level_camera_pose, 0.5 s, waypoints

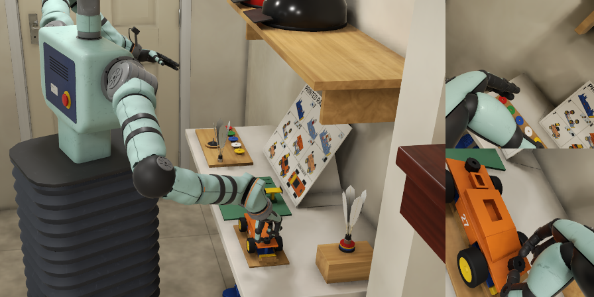R 146 893 1350, -6 100 -5, 80 8 59, 12, tips 13 22 90, 15 55 91, 6 38 53. L -170 641 2086, 80 25 -54, -45 -34 -83, 81, tips 13 10 103, 18 -89 104, 3 -89 105. Base. Camera 1747, 1 42 91, 100 -3 0
R537723588494600495580508559012t500500500i500500500m500500500 L458660771580525446455466417081t500500500i500500500m500500500 B500500500

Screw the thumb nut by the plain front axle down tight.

R537723588501600492494508600012t501500500i500501500m500499508 L458660772
